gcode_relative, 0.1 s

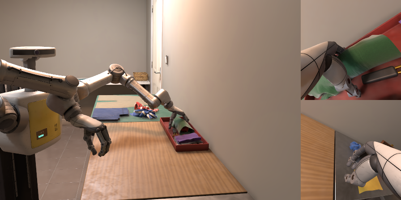R 536 -231 183, 17 0 -99, 99 0 17, 22, tips 15 32 134, 25 69 135, 7 70 135, -12 70 132. L 641 633 26, 0 0 -100, -86 -51 0, 94, tips 10 4 134, 24 -107 136, 7 -106 136, -11 -107 131. Base. Camera 997 -1060 571, -30 93 -21, 95 31 1

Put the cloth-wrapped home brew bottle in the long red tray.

T1 G91 G1 X0.0 Y0.0 Z0.0 A0.0 B0.0 C0.0 S22.3
T2 G91 G1 X-0.1 Y0.3 Z4.3 A-0.2 B0.2 C0.0 S93.7
T2 M100 (index) -0.7 0.0 -1.3
